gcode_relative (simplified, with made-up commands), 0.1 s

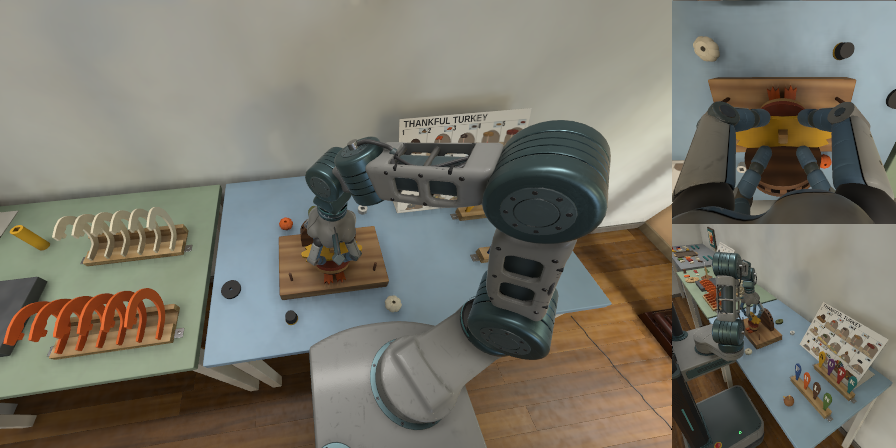R 362 119 154, 4 1 -100, 70 71 4, 57, tips 0 -38 156, 38 0 157, 0 38 157, -38 0 157. Base. Head -7 54. Camera 12 154 742, 58 -8 -81, -13 -99 0

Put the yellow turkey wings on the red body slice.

G91 G1 X0.1 Y0.3 Z-8.8 A0.0 B0.0 C0.0 S42.6
